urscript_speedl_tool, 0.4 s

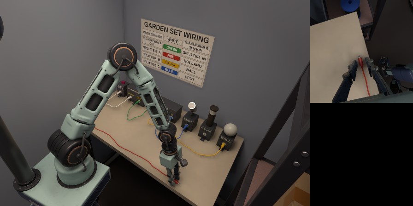R 143 833 500, 21 97 -15, -59 0 -80, 32. Base. Camera 857, 3 60 80, 100 -6 0

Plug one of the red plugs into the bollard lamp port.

speedl(in_tool([0.000, 0.000, 0.000, 0.00, 0.00, 0.00]), a=5)
rq_move(213)
set_base([0.000, 0.000, 0.000])
